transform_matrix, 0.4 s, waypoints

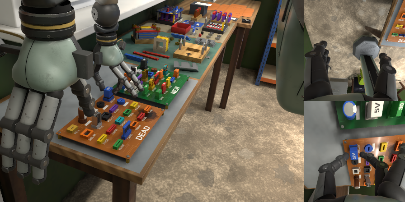R 559 -168 43, -4 0 -100, -100 3 4, 26, tips 0 -22 145, 23 102 129, 0 21 146, -23 103 129. L 399 270 216, 0 0 -100, 0 -100 0, 126, tips 0 76 145, 23 -74 147, 0 -74 147, -23 -74 147. Base. Camera 179 535 471, 27 -82 -51, -93 -36 8
right matrix: -0.027 -0.999 -0.037 0.559 -1.000 0.027 0.001 -0.168 0.000 0.037 -0.999 0.043; gripper: 0.026; thumb: 0.000 -0.022 0.145; index: 0.023 0.102 0.129; middle: 0.000 0.021 0.146; ring: -0.023 0.103 0.129
left matrix: 1.000 0.001 -0.003 0.399 0.001 -1.000 -0.001 0.270 -0.003 0.001 -1.000 0.216; gripper: 0.126; thumb: 0.000 0.076 0.145; index: 0.023 -0.074 0.147; middle: 0.000 -0.074 0.147; ring: -0.023 -0.074 0.147
base: 0.000 0.000 0.000

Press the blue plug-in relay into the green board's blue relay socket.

right matrix: -0.027 -0.999 -0.030 0.558 -1.000 0.027 -0.003 -0.168 0.004 0.030 -1.000 0.041; gripper: 0.018; thumb: 0.000 -0.018 0.145; middle: 0.000 0.017 0.146
left matrix: 1.000 0.001 -0.002 0.399 0.001 -1.000 0.000 0.270 -0.002 0.000 -1.000 0.216
